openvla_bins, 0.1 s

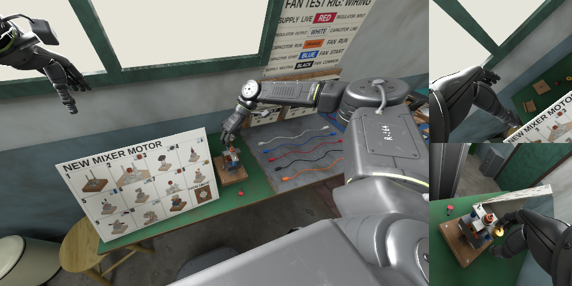R 69 -12 592, 0 67 75, -79 46 -41, 39, tips 13 16 104, 24 69 106, 5 66 106, -9 34 55, -18 32 50. L -306 -105 324, 0 67 75, 31 71 -63, 81, tips 13 10 103, 18 -89 104, 3 -90 105, -11 -90 102, -24 -88 86. Base. Camera 1392, 0 -67 -75

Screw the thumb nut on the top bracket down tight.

128 128 128 128 128 128 74 128 128 128 128 127 127 128 128 128 128 128 128 128 128 128 128 128 128 128 128 128 255 128 128 128 128 128 128 128 128 128 128 128 128 128 128 128 128 128 128
